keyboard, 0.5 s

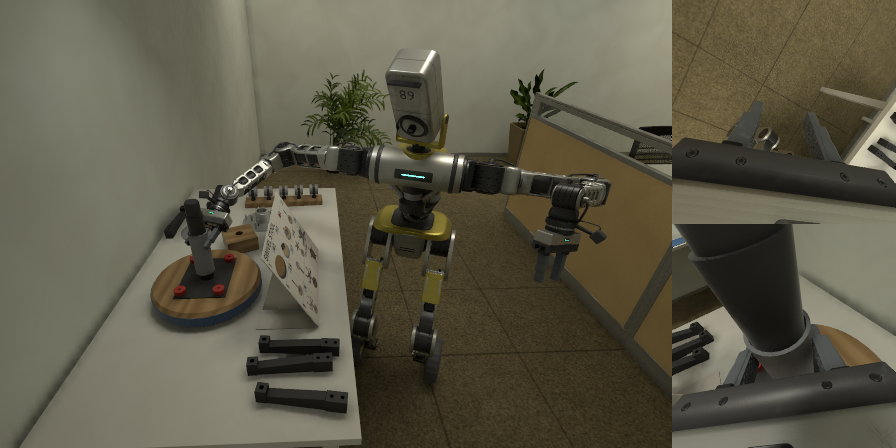R -430 637 960, -31 39 -87, -94 0 33, 58. L 549 585 740, -9 96 -27, -92 -19 -36, 52. Base. Camera 839, 0 51 86, 100 -1 0

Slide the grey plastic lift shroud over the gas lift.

R> f26 x5
